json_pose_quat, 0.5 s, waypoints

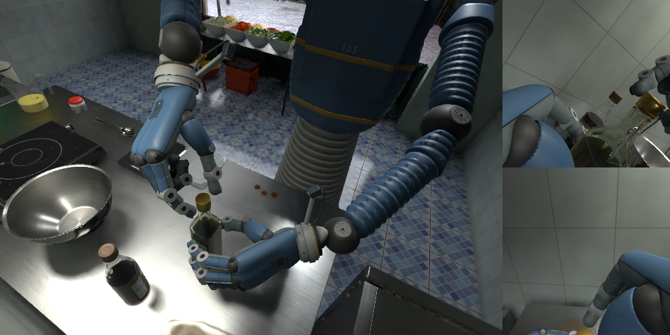R 920 -104 297, 7 54 -84, 99 -14 0, 26, tips 26 38 198, 27 111 200, 11 70 119, -19 65 106. L 920 -93 144, -7 -94 -34, -100 8 0, 55, tips 26 -36 197, 37 -117 200, 8 -118 199, -22 -117 194. Camera 1167 117 708, -64 -30 -71, -48 88 7
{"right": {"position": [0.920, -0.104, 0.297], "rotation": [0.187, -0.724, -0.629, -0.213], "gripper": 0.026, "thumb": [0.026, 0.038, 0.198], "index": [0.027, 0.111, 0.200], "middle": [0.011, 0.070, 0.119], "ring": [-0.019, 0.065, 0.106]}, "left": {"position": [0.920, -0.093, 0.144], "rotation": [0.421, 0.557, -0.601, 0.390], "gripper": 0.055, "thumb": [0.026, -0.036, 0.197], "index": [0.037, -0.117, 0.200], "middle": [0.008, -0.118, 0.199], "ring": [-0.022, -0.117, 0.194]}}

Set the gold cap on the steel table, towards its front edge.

{"right": {"position": [0.919, -0.103, 0.299], "rotation": [0.124, -0.866, -0.417, -0.247], "thumb": [0.027, 0.038, 0.198], "index": [0.027, 0.111, 0.199]}, "left": {"rotation": [0.420, 0.558, -0.600, 0.390], "gripper": 0.041, "thumb": [0.028, -0.071, 0.188], "index": [0.036, -0.095, 0.195], "middle": [0.007, -0.108, 0.197], "ring": [-0.022, -0.113, 0.193]}}
